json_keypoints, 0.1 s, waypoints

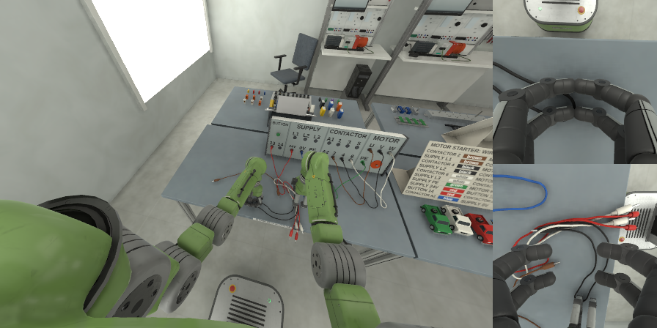R 528 -121 966, 0 0 -100, -100 -2 0, 46, tips 18 -31 131, 18 31 131, -18 31 131, -18 -31 130. L 496 92 858, -23 0 -97, -1 100 0, 0, tips 19 5 132, 18 -6 132, -18 -7 133, -18 6 132. Base. Head 14 50. Camera 109 19 1658, 62 16 -77, 25 -97 0
{"right": {"points": [527.9, -121.5, 1086.0, 561.3, -120.8, 966.1, 495.3, -121.9, 966.0], "thumb": [18.5, -31.0, 130.7], "index": [18.4, 31.0, 130.6], "middle": [-18.4, 30.6, 130.6], "ring": [-18.4, -31.0, 130.4]}, "left": {"points": [523.1, 92.1, 975.1, 495.5, 102.4, 858.4, 495.7, 82.4, 858.3], "thumb": [18.6, 4.6, 131.6], "index": [18.4, -5.7, 132.1], "middle": [-18.4, -6.8, 132.6], "ring": [-18.4, 6.4, 132.1]}, "base": [0.0, 0.0, 0.000], "head": [0.252, 0.875]}

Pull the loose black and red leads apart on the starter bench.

{"right": {"points": [543.1, -119.6, 1075.9, 575.9, -106.2, 957.4, 519.4, -126.6, 954.7], "thumb": [18.5, -29.0, 130.7], "index": [18.4, 27.5, 130.6], "middle": [-18.4, 27.1, 130.6], "ring": [-18.4, -27.6, 130.4]}, "left": {"points": [523.1, 91.3, 975.2, 495.5, 101.6, 858.5, 495.7, 81.6, 858.4], "thumb": [18.6, -6.8, 124.0], "index": [18.4, 12.2, 120.3], "middle": [-18.4, 11.1, 120.2], "ring": [-18.4, -10.7, 120.5]}, "base": [-0.5, 0.2, 0.000]}
